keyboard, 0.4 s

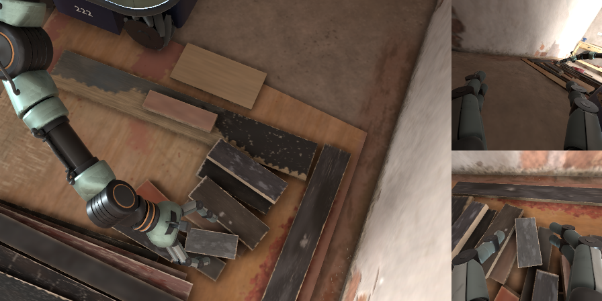R -9 976 149, 72 68 -15, -23 3 -97, 74, tips 0 -46 146, 12 45 146, -12 45 147. L 237 958 1007, 22 7 -97, -92 -32 -23, 126, tips 0 75 145, 12 -74 147, -12 -74 147. Camera 1085, 3 94 33, 100 -3 0

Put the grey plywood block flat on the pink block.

R> d6 f19 s2 q1
